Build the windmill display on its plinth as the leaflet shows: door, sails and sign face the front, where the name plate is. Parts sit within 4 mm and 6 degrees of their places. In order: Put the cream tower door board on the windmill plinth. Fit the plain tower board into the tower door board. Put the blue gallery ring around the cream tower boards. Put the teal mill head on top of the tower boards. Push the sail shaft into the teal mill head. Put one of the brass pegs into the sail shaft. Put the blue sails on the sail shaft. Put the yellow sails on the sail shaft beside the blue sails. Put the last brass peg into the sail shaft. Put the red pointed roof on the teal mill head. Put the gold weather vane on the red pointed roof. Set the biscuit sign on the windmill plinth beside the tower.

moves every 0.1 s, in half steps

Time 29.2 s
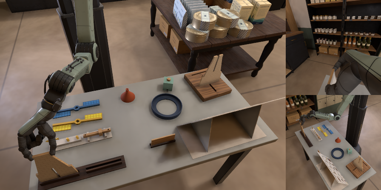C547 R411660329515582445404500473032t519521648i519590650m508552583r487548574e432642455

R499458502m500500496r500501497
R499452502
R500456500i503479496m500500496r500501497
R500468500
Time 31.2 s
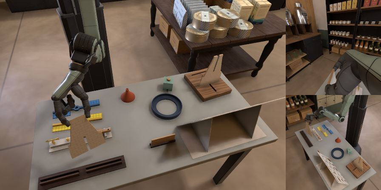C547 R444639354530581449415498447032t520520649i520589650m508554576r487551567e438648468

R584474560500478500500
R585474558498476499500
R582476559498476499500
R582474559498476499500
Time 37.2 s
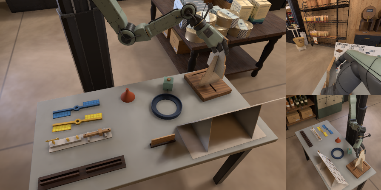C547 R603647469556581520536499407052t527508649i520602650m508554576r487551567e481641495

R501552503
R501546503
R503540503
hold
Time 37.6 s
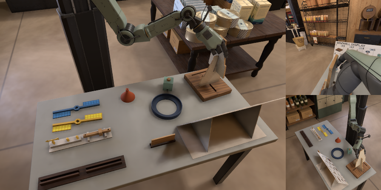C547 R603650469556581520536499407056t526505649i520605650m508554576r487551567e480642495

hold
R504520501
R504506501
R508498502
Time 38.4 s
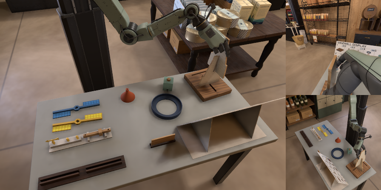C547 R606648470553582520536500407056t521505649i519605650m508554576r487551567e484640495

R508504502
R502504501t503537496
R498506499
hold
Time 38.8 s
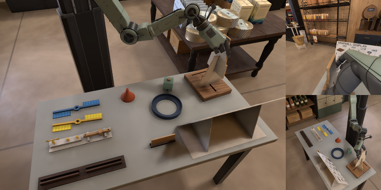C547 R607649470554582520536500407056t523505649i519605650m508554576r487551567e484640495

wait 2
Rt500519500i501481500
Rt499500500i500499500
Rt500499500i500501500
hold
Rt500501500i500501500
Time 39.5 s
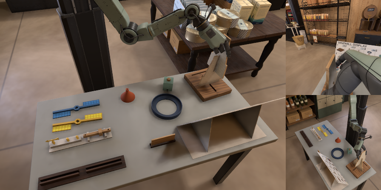C547 R607649470554582520536500407059t523503649i519607650m508554576r487551567e484640495

Rt499500500
Rt499496500i500504500m500500501r500500501
Rt497495500i500505500m500499506r500498506
Rt497497500m500498509
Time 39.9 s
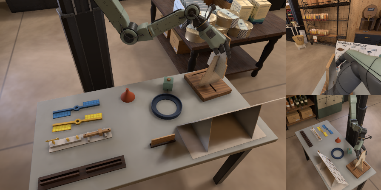C547 R606649470553582520536500407066t521498649i519612650m508553580r487550571e484640495

Rt498501500i501500500m500498509r500499507
R500488500m500500507r500499506
R500468500r500499505
R500450500t499501500r500499503
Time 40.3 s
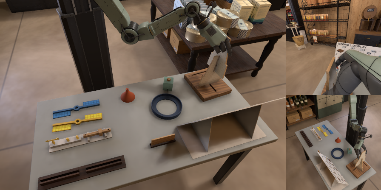C547 R606645470554582520535500407064t520500649i520611650m508553589r487548578e485639495

R497440501500502500500m500500501r500500502
R497440501
R497454501
R500468500
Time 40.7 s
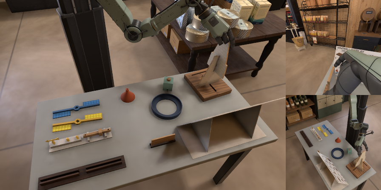C547 R606634470554582520535500406063t519500648i520611650m508553589r487549580e489636495

R500480500
R500488500
R500492500
R500494500
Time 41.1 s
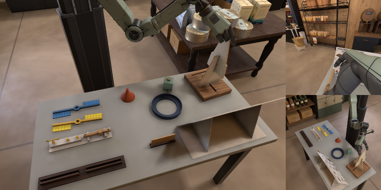C547 R606631470554582520535500406063t519500648i520611650m508553589r487549580e491635495

hold
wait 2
Rt500504500i500497500
Rt500506500i500495500
Rt500506500i500495500
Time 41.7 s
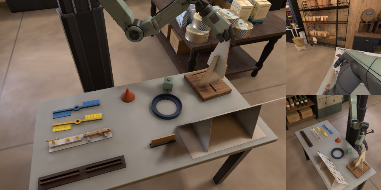C547 R606630470554582520535500406057t519504648i520608650m508553589r487549580e491635495

Rt500506500i500495500
Rt500505500i500495500
Rt500505500i500495500
Rt500505500i500495500
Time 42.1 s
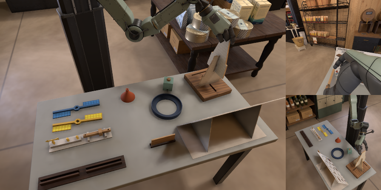C547 R606630470554582520535500406047t520511648i520601650m508553589r487549580e491635495

Rt500505500i500495500
Rt500505500i500495500
Rt500505500i500495500
Rt500504500i500495500
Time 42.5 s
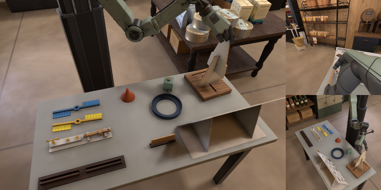C547 R606630470554582520535500406038t520517648i520595650m508553589r487549580e491635495

Rt500504500i500495500
Rt500504500i500495500
Rt500504500i500495500
Rt500503500
Rt501511499i501489498m500500497r500500497
Rt501519497i502482496m500500496r500500496
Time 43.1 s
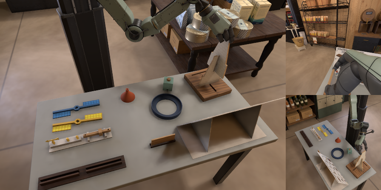C547 R606630470554582520535500406034t519519649i520591650m508552589r487549580e491635495

Rt501520496i502481496m500500496
R498500499t502522496i503480496m500500496r500500497
R496498499m500500496r500500497
R496496499m500500496r500500497
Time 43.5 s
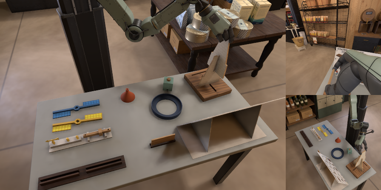C547 R606631470554582520535500406032t519520648i520589650m508553583r487549574e491635495

R494494498i502480496m500500496r500501497
R490494497500498500500m500500496r500501497
R489496495
R489496495m500501497r500501497
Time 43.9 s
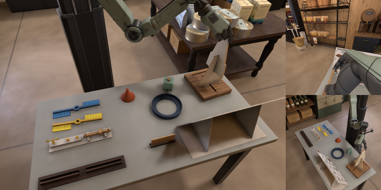C547 R604630469554582520535500406032t519520648i520589650m508553578r487550571e490636494

R492498498
hold
Rr500501499
hold
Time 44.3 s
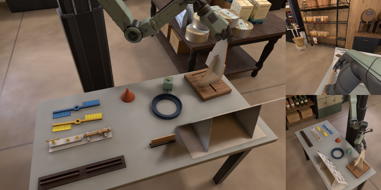C547 R603629469554582520535500407032t519520648i519589650m508554576r487551568e490636494

hold
R498504499
R498510499
R500514500
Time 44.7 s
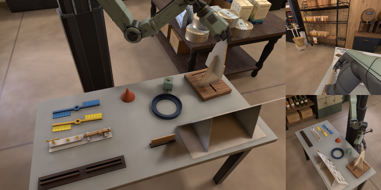C547 R603631469554582520536500407032t519520648i519589650m508554576r487551568e489637494

R500514500
hold
hold
hold
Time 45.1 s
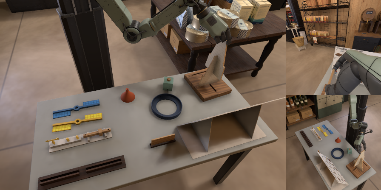C547 R603633469554582520536500407032t519520648i519589650m508554576r487551568e488637494

hold
R500524500
R500550500
R498564499500498500500
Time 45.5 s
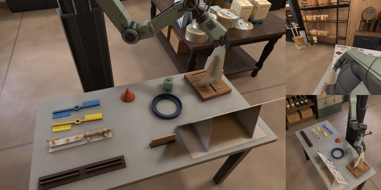C547 R603640469553582521536500407032t519520648i519589650m508554576r487551568e486639495

R499566497
R499556497
R498542499
R498528499
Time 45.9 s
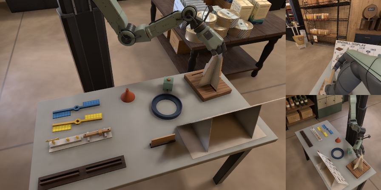C547 R603650469553582521537500407032t520520648i519589650m508554576r487551568e481642495

R498518499
R498508499
R498506499
hold
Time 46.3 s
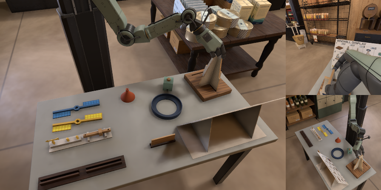C547 R603654469553582521536500407032t520520648i519589650m508554576r487551568e479642495

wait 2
R498502499
R499508497
R499514497
R498514499t501522496
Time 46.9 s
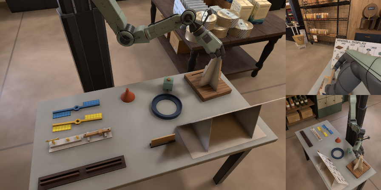C547 R603655468554582521536500407032t520520648i519589650m508554576r487551568e479643495

R497520501
R499526502
R500528500t498521496
R502520501
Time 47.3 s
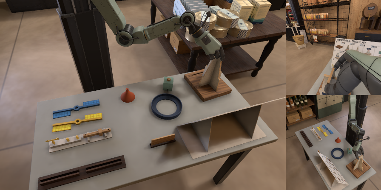C547 R603657468554582521536499407032t521521648i520589650m508554576r487551568e478643495

hold
hold
R499508502501498503500
R501502503
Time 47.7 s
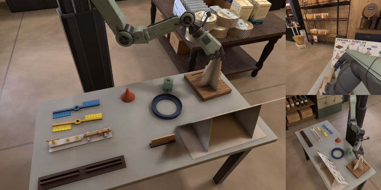C547 R603657468554582521536499407032t521521648i520589650m508554576r487551568e478643495

R504498501
R502492501500498500500
R497492501
R497492501
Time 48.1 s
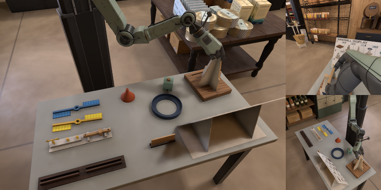C547 R603657469553582522538500407032t519521648i519590650m508554576r487551568e478643495

R500496500
hold
hold
hold
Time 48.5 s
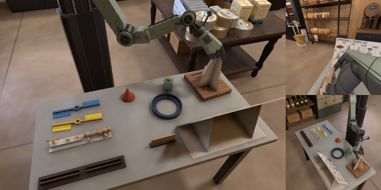C547 R603656469553582522538500407032t518521648i519590650m508554576r487551568e479643495

hold
hold
hold
R500498500500502500500
R500498500500504500500
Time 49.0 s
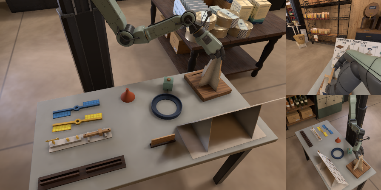C547 R603656469553582522537500407032t518521648i519590650m508554576r487551568e479643495

R501498503500504500500
R501500503500504500500t503521496
hold
R500500500498502499500
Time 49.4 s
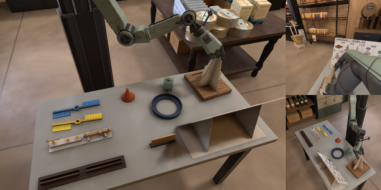C547 R603656469554582520535501406032t518521648i519590650m508554576r487551568e479643496

R500498500
hold
hold
hold
R499500502
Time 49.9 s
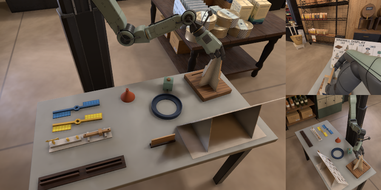C547 R604656469554582519534500406032t519521648i519590650m508554576r487551568e479643496

hold
R498502499
R498504499
R498504499
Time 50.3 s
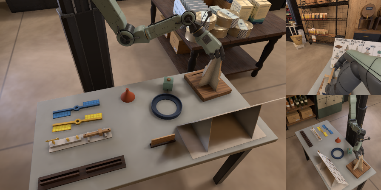C547 R603657469554582519534500406032t519521648i519590650m508554576r487551568e479643496

R500504500
hold
hold
hold
R498506499
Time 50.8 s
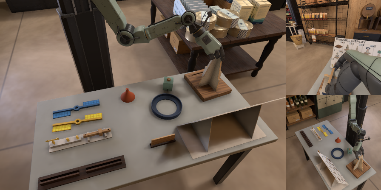C547 R603657469554582519534500406032t519521648i519590650m508554576r487551568e479643496

R498512499
R500514500
R500512500
hold
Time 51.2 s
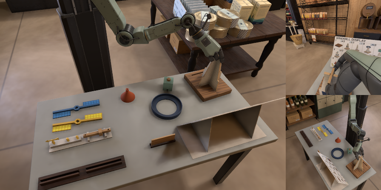C547 R603661469554582519534500406032t519521648i519590650m508554576r487551568e478643496

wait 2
R500500500t501511499i501490499
Rt499500500i500499500
Rt500499500i500501500
hold
Rt500499500
Ri500501500
Rt500495500i500505500m500500501r500500501
Rt500493500i500510500m500499506r500498505
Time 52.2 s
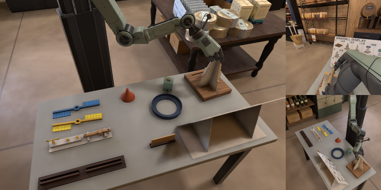C547 R603661469554582519534500406036t519518649i519592650m508554576r487551568e478643496

Rt501492500i500510500m500500507r500499506
Rt501495500i500506500m500500507r500499507
Rm500500507r500499506
Rm500499506r500499505
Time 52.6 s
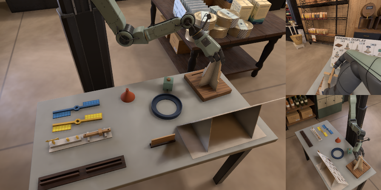C547 R603661469554582519534500406049t519510649i519603650m508553584r487550575e478643496

R500490500r500499503
R500472500m500500502
R500460500
R499462502
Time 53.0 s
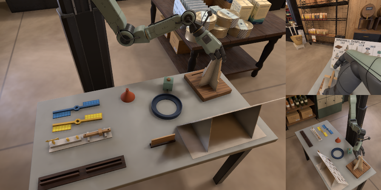C547 R603655469554582519534500406049t519509649i519603650m508552589r487548579e479643496

R499472502
R500488500
hold
hold
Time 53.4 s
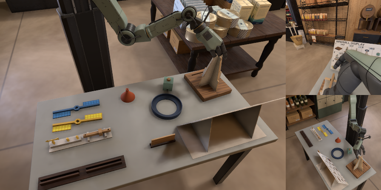C547 R603652469554582519534500406050t519509649i519603650m508553589r487548579e480642496

Ri501501500m500500501
Rt500495501i503507501m499501514
Rt500487501i506511501m498511537
Rt500482499i507517499m499545553
Rt500484498i507515498m501562542
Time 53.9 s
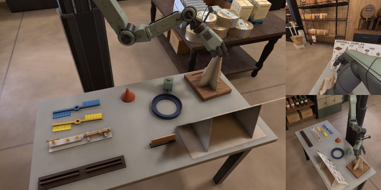C547 R603652469554582519534500406076t519496649i525616651m506567631r487548579e480642496

Ri506510498m502551518
Rm502528502
Ri501501500m501515500
hold
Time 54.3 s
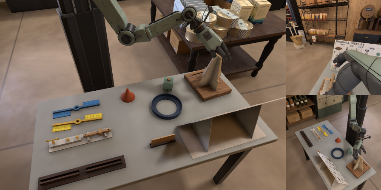C547 R603652469554582519534500406115t519487647i531626649m508622649r487548579e480642496

hold
R476502490496492501500t500503501i500493501m500493500
R452504481491484501500t500507501i500490501m500489500
R430514470485478502500t500509501i500489500m500489500
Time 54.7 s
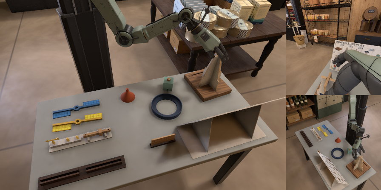C547 R598653467552583520540497408109t519490648i530618650m508619650r487548579e475644495

R418524462483474501500t500510500i500490500m500490500
R412536460483472501500t500510500i500490500m500490500
R414544461480470502500t500510500i500490500m500489500
R417548464480470502500t500511500i500490500m500490500
